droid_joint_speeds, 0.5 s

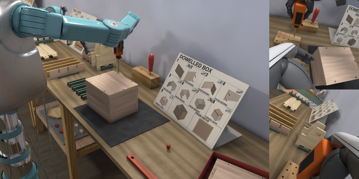R joints 71 37 -63 53 99 -62 -38, 606 -261 222, -6 14 -99, 71 71 6, 33, tips -1 22 122, 22 68 124, 6 73 127. L joints 70 9 -75 90 81 -59 79, 372 -163 287, -62 -58 -52, -78 37 51, 96, tips 16 13 123, 21 -104 125, 4 -106 126. Torso joints 459. Base. Camera -672 -934 739, 80 35 -48, 41 -91 1

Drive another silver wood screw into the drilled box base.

[0.04, 0.27, -0.04, 0.37, 0.12, -0.11, 0.03, 0.81, 0.000, 0.000, 0.000, 0.000, 0.000, 0.000, 0.000, 0.000, 0.000, 0.00, 0.00, 0.00, 0.01, -0.01, 0.00, 0.01, 0.00, 0.000, 0.000, 0.000, 0.000, 0.000, 0.000, 0.000, 0.000, 0.000, 0.000, 0.000, 0.000, 0.000]
